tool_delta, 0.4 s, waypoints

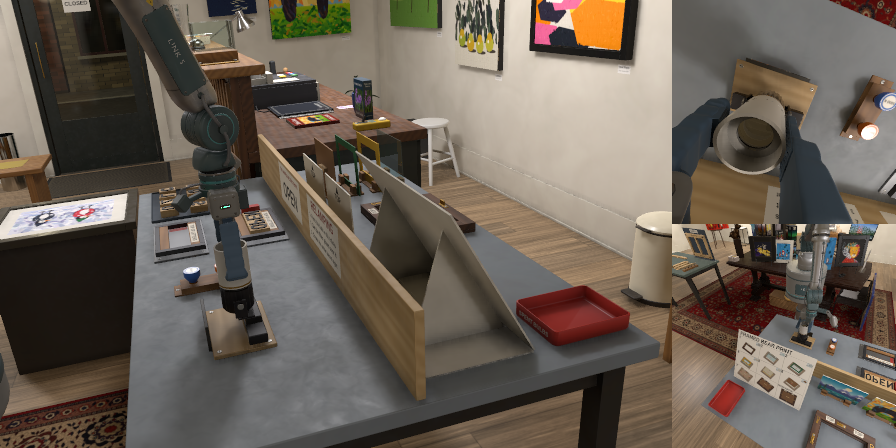R -222 432 973, 1 100 1, -30 -1 95, 64. Base. Camera 559, -3 36 93, 100 7 0

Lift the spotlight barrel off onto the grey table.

R523489498500501394481 B500500500
